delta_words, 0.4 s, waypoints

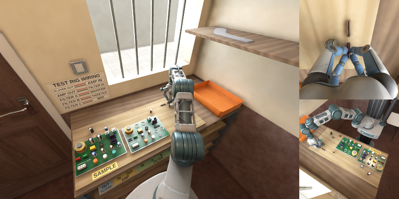R 173 664 772, 0 100 0, 29 0 96, 16, tips 0 -18 158, 17 0 159, 0 17 158, -18 0 158. Base. Camera 714, 0 65 76, 100 0 0

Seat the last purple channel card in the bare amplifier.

R up 7 close 16t500518490i473500483m500476485r524500485 B500500501
